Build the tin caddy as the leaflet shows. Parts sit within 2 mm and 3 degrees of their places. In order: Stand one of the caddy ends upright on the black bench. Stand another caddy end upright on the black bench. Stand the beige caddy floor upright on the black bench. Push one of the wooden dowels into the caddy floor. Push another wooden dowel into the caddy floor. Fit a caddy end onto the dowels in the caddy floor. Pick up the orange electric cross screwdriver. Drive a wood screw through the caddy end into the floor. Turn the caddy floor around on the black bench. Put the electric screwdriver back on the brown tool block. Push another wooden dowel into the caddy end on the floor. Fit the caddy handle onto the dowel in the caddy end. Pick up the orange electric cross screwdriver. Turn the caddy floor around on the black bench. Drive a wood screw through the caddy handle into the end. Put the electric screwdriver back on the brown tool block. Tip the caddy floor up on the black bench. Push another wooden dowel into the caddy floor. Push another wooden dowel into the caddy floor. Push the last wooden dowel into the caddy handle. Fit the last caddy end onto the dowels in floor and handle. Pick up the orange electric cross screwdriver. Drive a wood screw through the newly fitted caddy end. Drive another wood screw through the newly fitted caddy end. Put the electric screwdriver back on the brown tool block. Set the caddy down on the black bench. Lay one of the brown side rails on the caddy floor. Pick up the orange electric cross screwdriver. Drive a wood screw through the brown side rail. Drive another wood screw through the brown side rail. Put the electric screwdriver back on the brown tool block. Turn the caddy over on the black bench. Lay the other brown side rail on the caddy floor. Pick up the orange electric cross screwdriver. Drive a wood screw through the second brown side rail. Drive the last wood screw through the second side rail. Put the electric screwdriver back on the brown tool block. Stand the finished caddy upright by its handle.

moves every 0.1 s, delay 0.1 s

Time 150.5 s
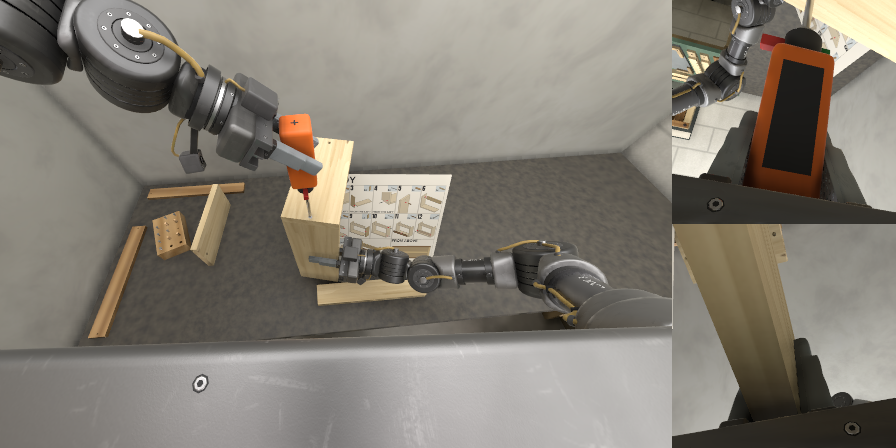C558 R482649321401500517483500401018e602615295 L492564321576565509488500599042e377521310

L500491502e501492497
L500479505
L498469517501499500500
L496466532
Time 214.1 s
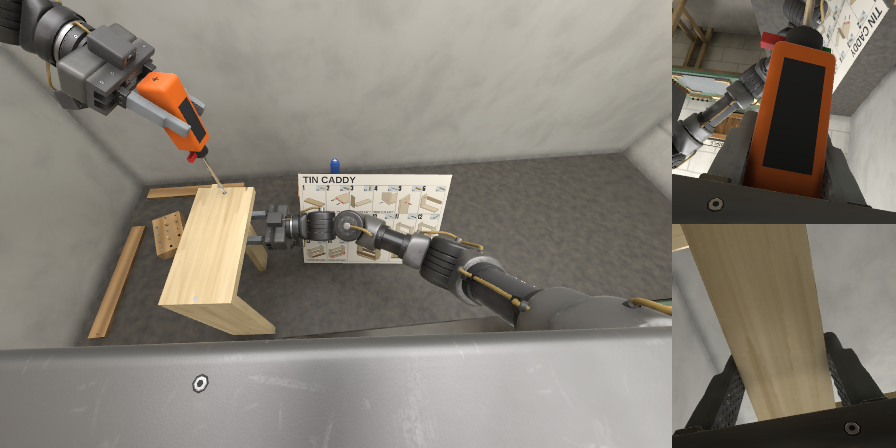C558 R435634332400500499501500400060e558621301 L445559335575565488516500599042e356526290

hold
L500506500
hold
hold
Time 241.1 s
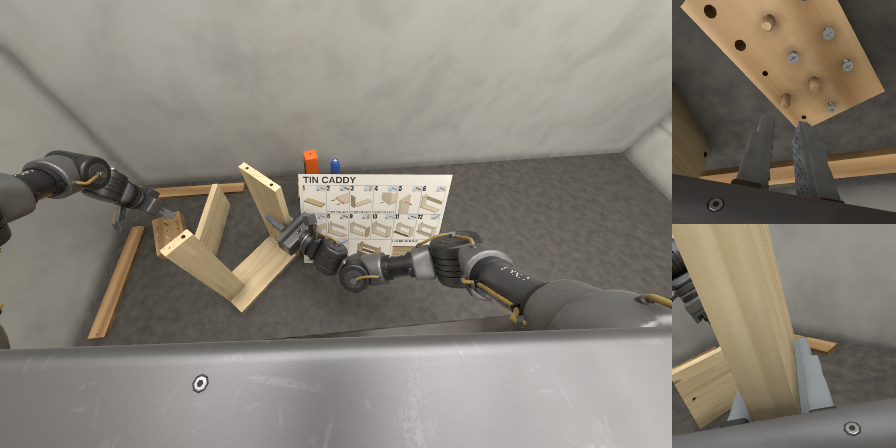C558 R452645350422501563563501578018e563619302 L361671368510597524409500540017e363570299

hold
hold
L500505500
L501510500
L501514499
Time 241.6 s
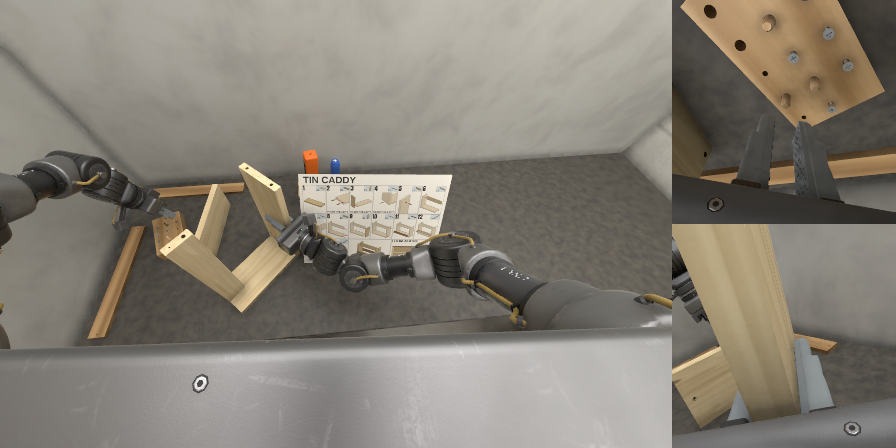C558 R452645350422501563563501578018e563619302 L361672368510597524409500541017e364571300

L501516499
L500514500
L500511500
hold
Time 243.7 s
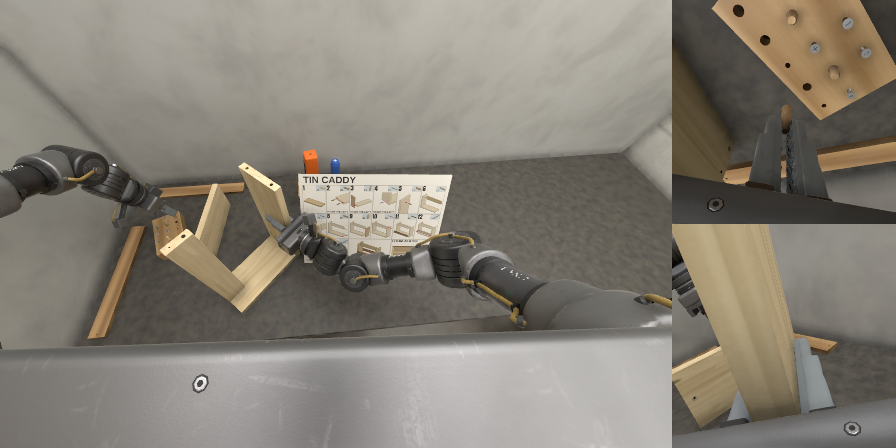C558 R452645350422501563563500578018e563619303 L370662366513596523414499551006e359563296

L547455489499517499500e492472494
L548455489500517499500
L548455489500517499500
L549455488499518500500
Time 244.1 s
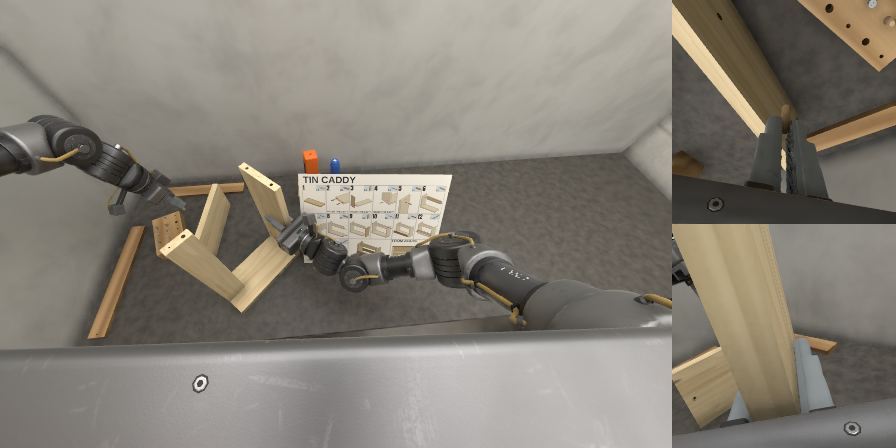C558 R452645350422501563563500578018e563619302 L389644361518596520428499569006e356552294

L549455488499518500500
L550455489499518500500
L549456489499518499500e510475512
L549457488499518499500e513473514
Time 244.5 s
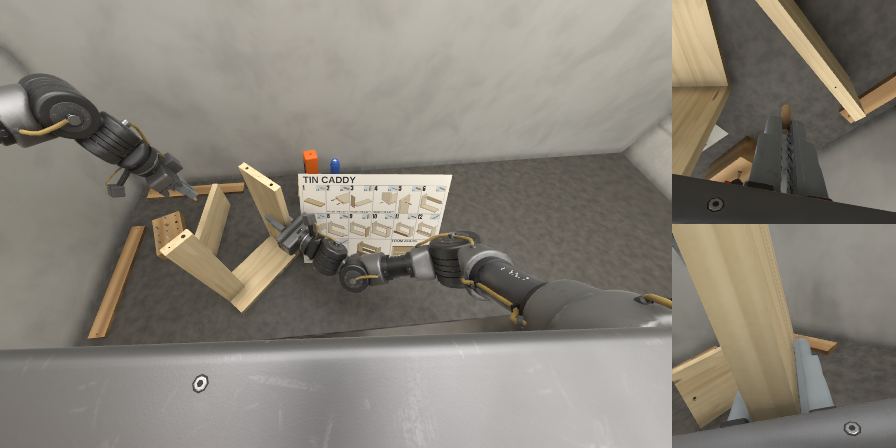C558 R452645350422501563563500578018e563619302 L407626356522597514447499585006e359544297

L550456488500518499500
L550457488500518500500
L550457488499518500500
L549458488499518500500
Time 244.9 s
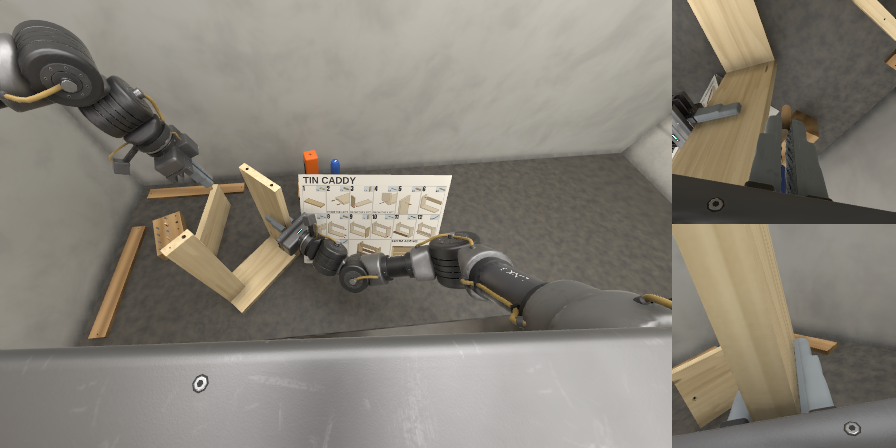C558 R452645350422501563563500578018e563619302 L427609351525596509469499595006e366534304

L550458488499518500500e528466517
L552461487500519500500e532461516
L553465486500519500500e535465516
L555474486500520499500e537476518
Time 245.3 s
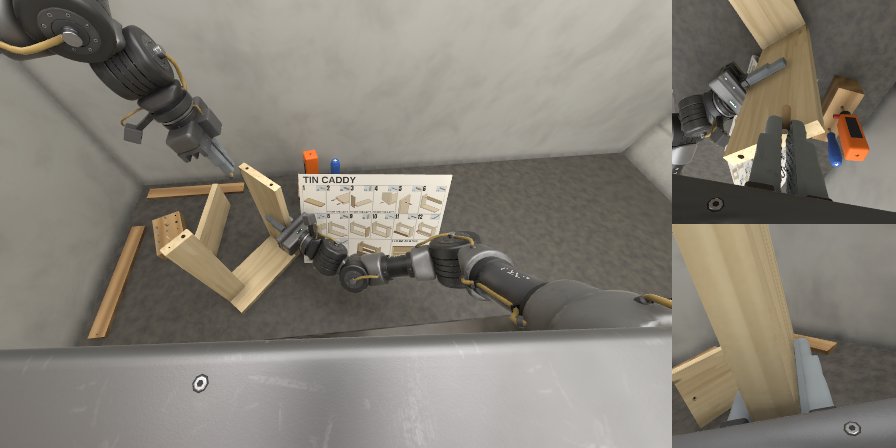C558 R452645350422501563563500578018e563619302 L447593345526597502495499600006e378520310

L553486487499519499500
L539500490499514499500
L523512494500508500500
L509516498500504499500
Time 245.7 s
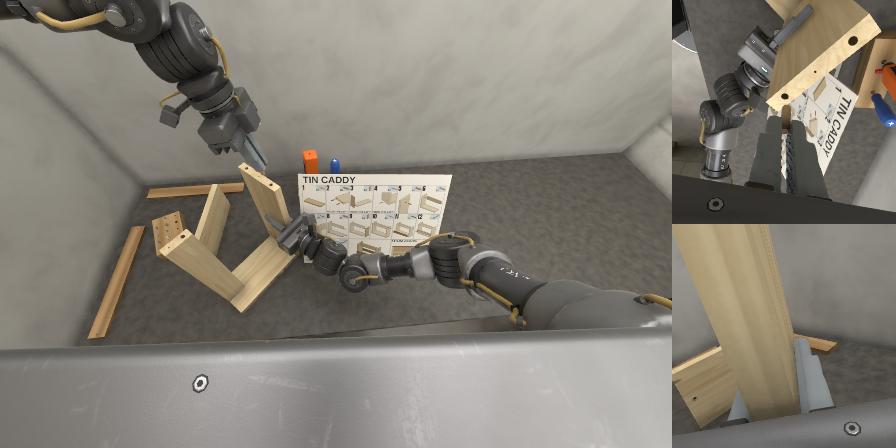C558 R452645350422501563563500578018e562619302 L463591341526597496515500599006e390517317

L502514499
L499508500500500500500
hold
L500501500
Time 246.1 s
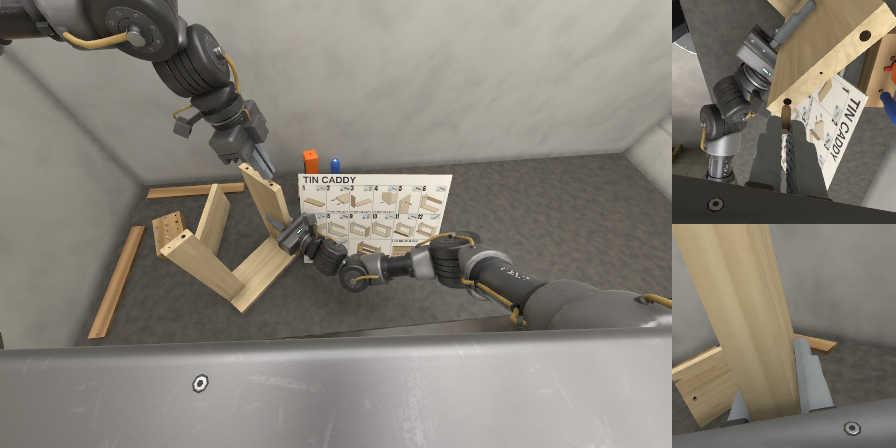C558 R452645350422501563563500578018e563619302 L464595341526596496516500599006e391520318

hold
hold
hold
L501502500
L501504500499500500500
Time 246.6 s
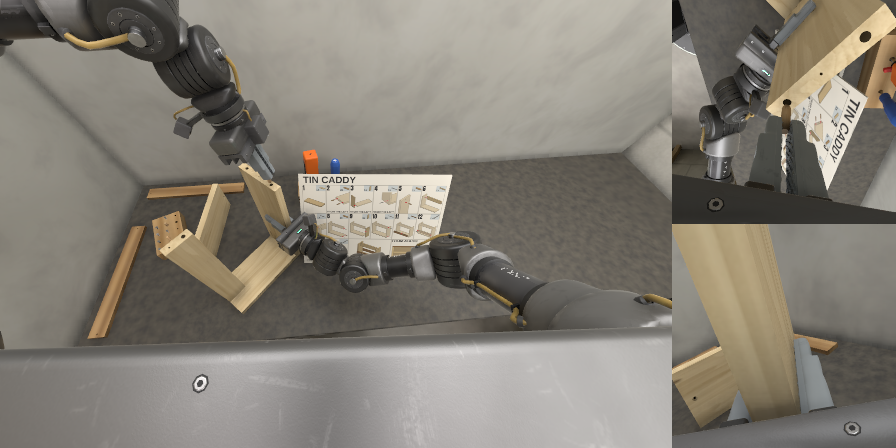C558 R452645350422501563563500578018e563619302 L464596341526596496516500599006e391520318

L501506500
L500507500
L500507500
L500506500
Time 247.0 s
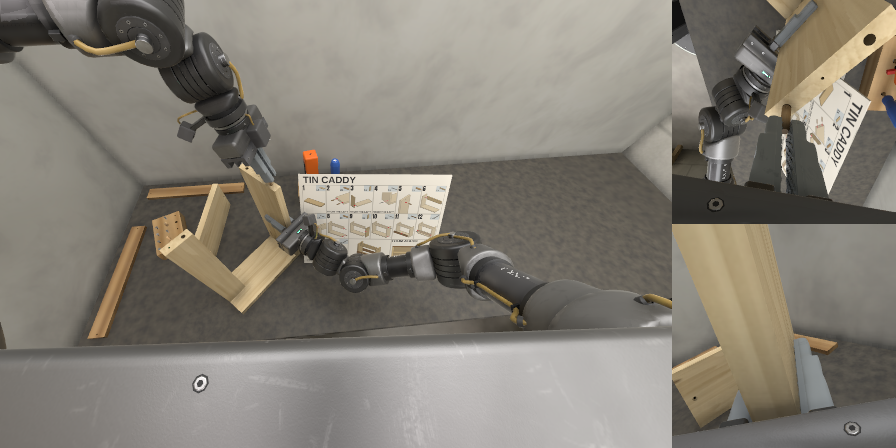C558 R452645350422501563563500578018e563619302 L464598341526596495516501599006e391522319

hold
hold
L500502500
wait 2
L500503500
L500506500
L500509500
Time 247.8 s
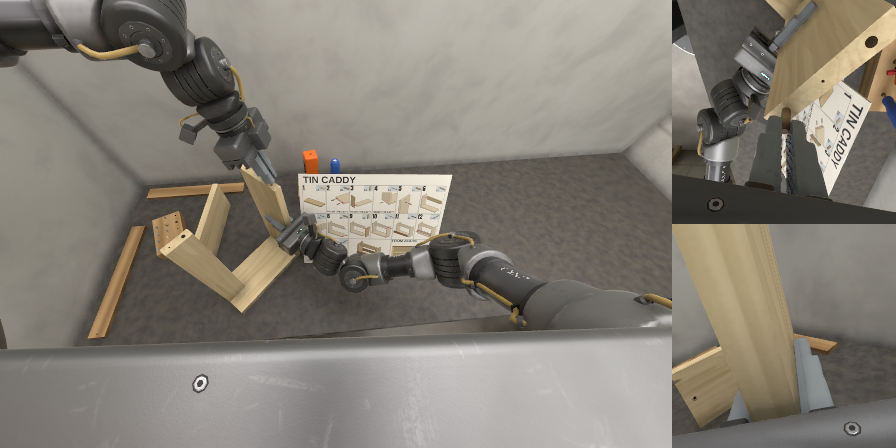C558 R452645350422501563563500578018e563619302 L464599341526596495516501599006e391522319

L500511500
L500513500
L500515500
L500514500
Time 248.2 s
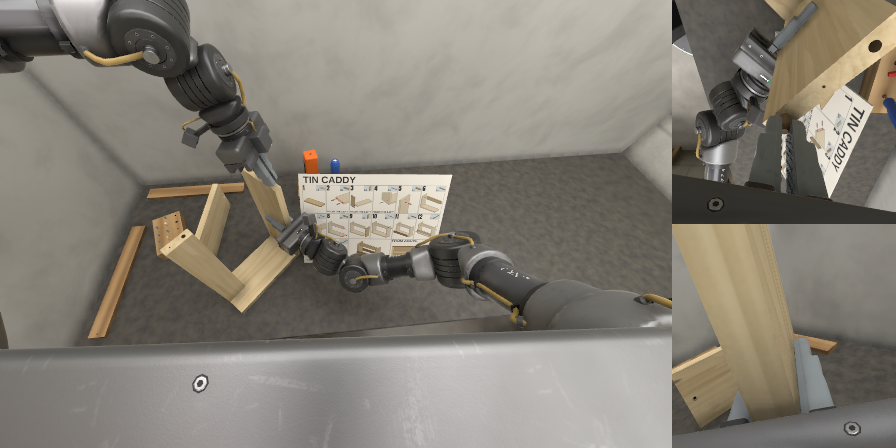C558 R452645351422501563563500578018e563619303 L465601341526596495516500599006e391524320

L500513500
L500512500
hold
L500511500499500501500
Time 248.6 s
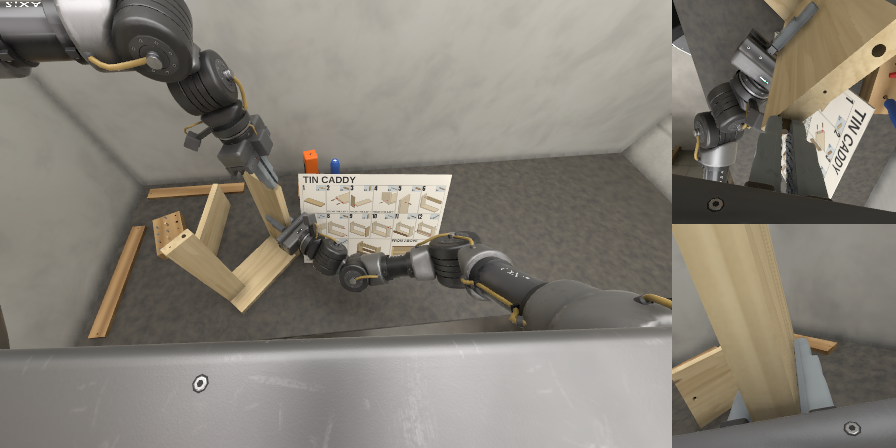C558 R452645351422500563563500578018e563619303 L465603341526596496516500599006e391525320

hold
hold
R500500500498500501500 L499505501
L499500501499500501511
L500499500
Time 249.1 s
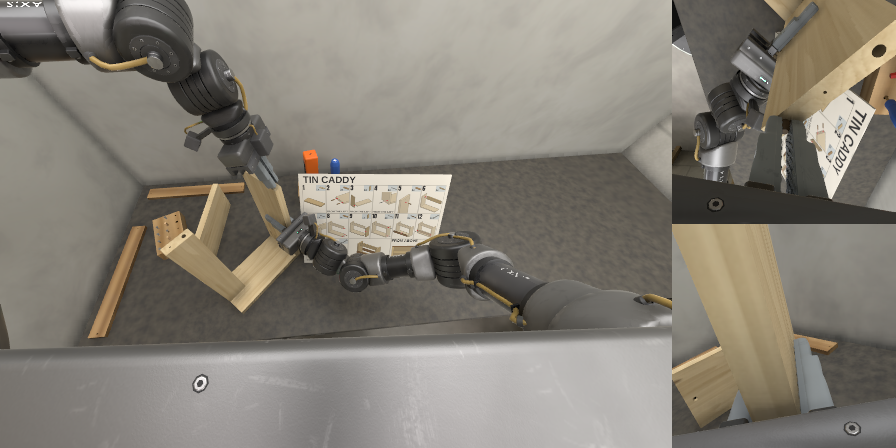C558 R452645351422501563563500578018e563619303 L464602341526596495516501599006e391525320

hold
hold
L500499500
L500494500e500492498
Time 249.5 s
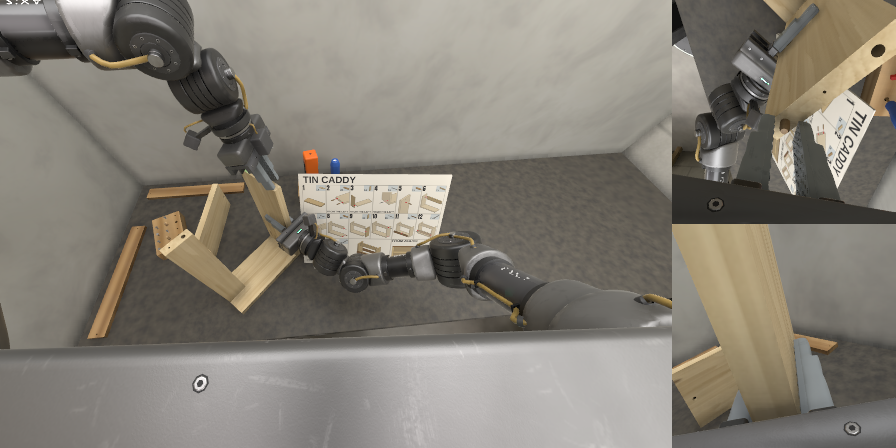C558 R452645350422501563563500578018e563619302 L464602341525597494516501599017e391524320

L498488500500499500500
L487484501500493500500
L473485503500486500500
L455494505501477500500
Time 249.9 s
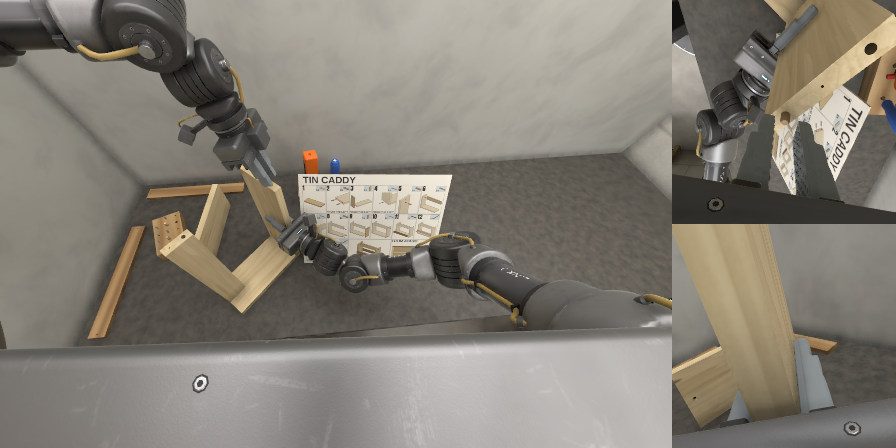C558 R452645350422501563563500578018e562619302 L461598341526597496510501599017e387521316

L444506505501471500500
L441521505500470500500
L444531505500472500500e461522473
L447538505500473500500e468523475
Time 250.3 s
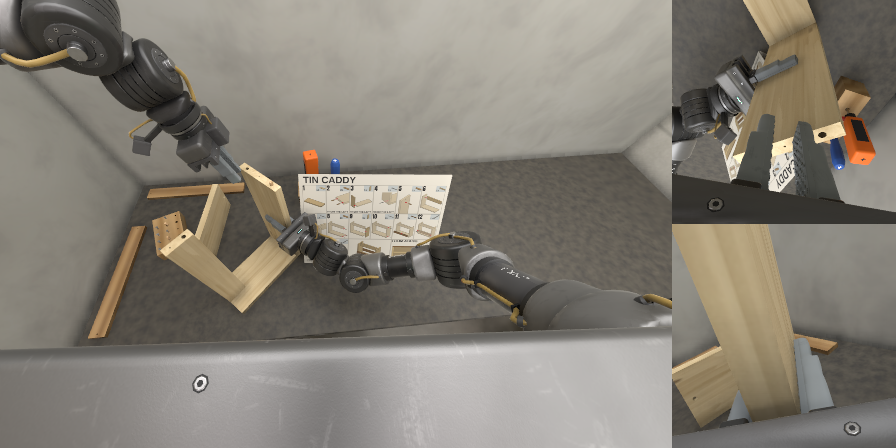C558 R453645350422501563563500578018e563619302 L440602344525596506472501596017e370527306

L450541504500474501500
L450542504500475501500
L450542504500475500500
L449543505500474500500
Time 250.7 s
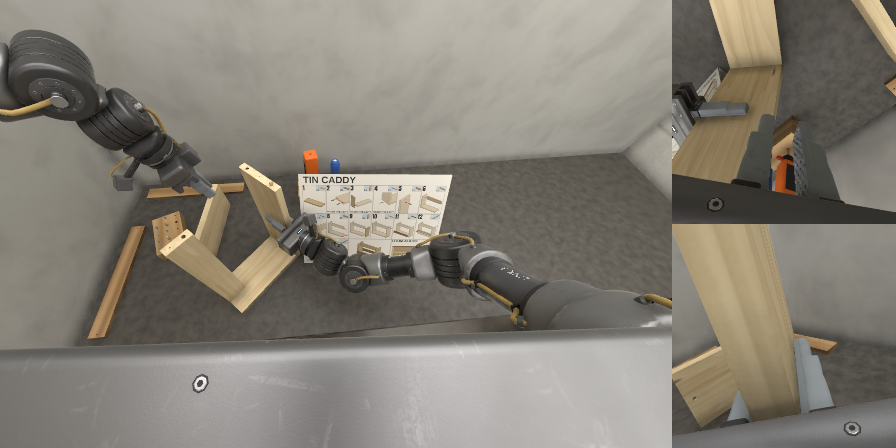C558 R453645350422501563563500578018e563619302 L420618346521597515440501580017e358538296

L451542504501475501500
L451543504501475501500
L451543504501475501500e489521484
L451543504500475500500e491519485
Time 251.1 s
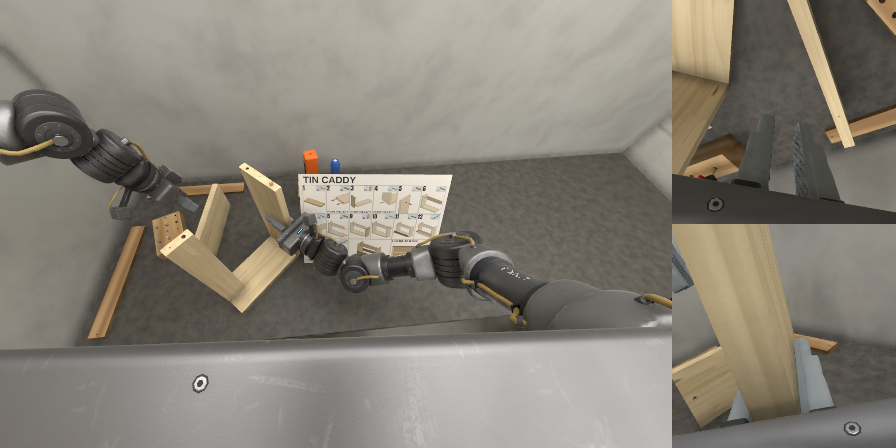C558 R453645350422501563563500578018e563619302 L400635348514597521416500554017e352548289

L451544503500476500500e494519489
L451544503500476500500e496521491
L451544504501476501500e499519496
L452544504501476501500e501521498
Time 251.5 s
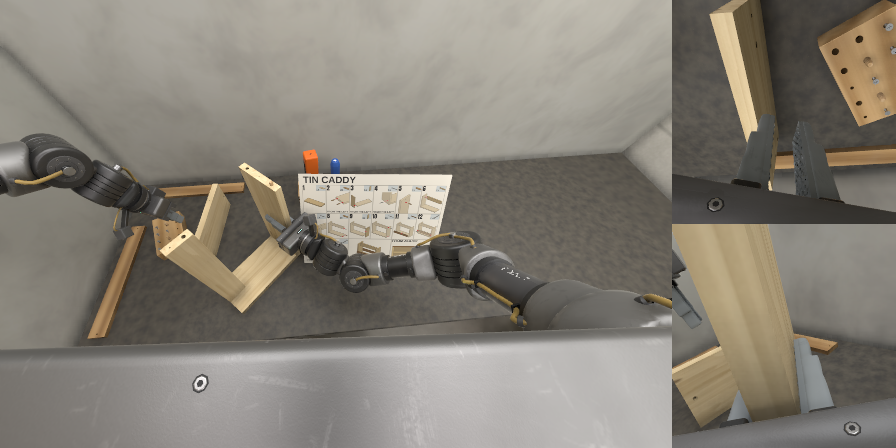C558 R453645350422501563563500578018e563619302 L380653350507597524403501523017e351556285

L454542503501477501500e503523500
L462535502501480500500e504519502
L473525502501486500500e504514503
L487512502500493500500
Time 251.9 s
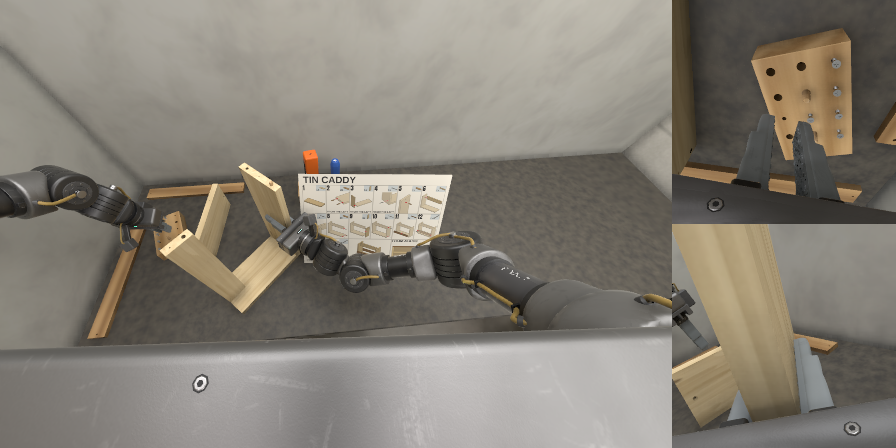C558 R453645350422501563563500578018e563619302 L362669351498597526400500494017e352563286

hold
L501500501
hold
hold
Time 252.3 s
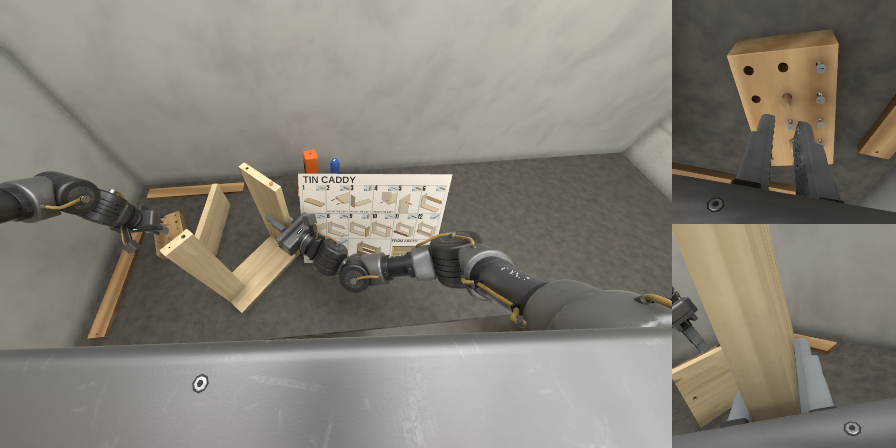C558 R452644350422501563563500578018e563619302 L360670351497597525401500490017e352564286

hold
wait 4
L500506500
L500511500
L500516500
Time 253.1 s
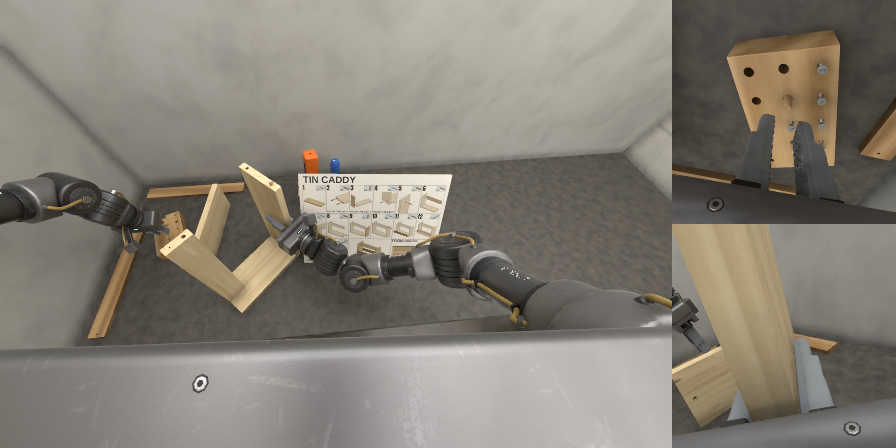C558 R453644350422501563563500578018e563619302 L360673351497597525401500490017e353565287

L500516501
L500515500
L500510500
L500506499
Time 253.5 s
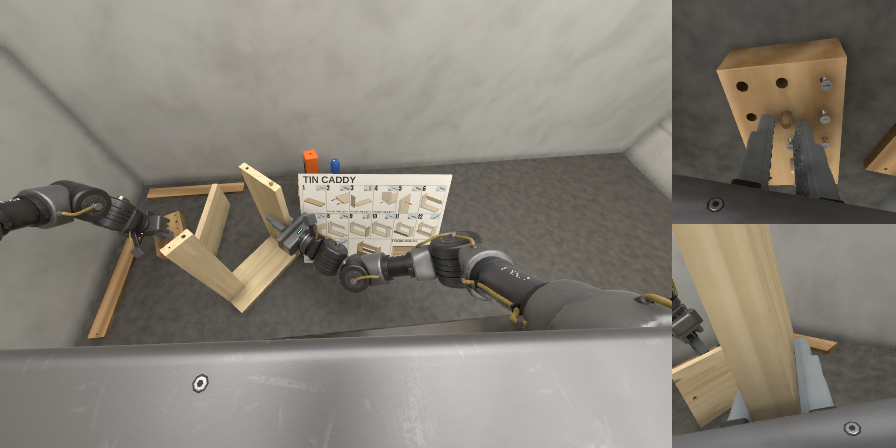C558 R453644350422501563563500578018e563619302 L360678351497597525401500490017e355569288

hold
hold
L500500501501500500483
hold
hold
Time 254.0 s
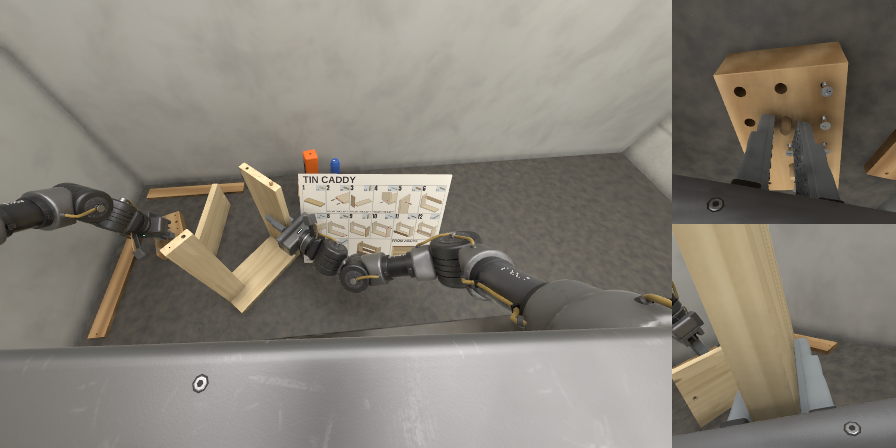C558 R453644350422501563563500578018e563619302 L360679352497596526401500490016e355569288

hold
hold
hold
L500493500
L501485500
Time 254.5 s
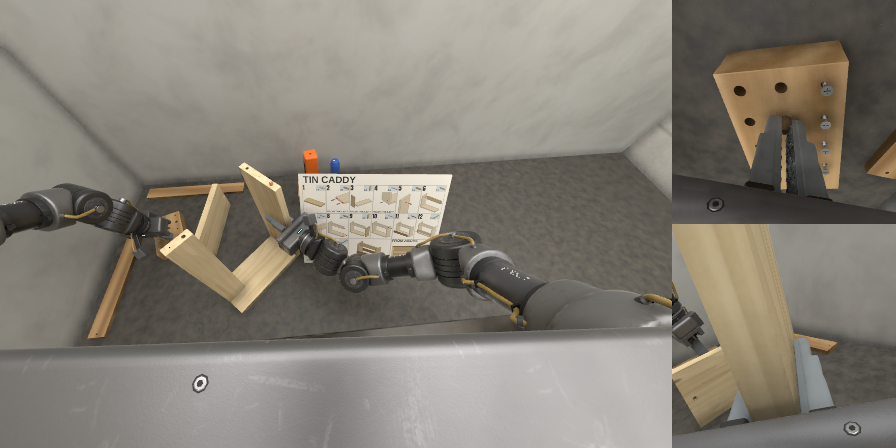C558 R453644350422501563563500578018e563619302 L360679351497596526401500490006e354569288

L507473500500503500500
L515464501499508500500
L529456502499515500500e494473498
L541451503500521500500e496473500
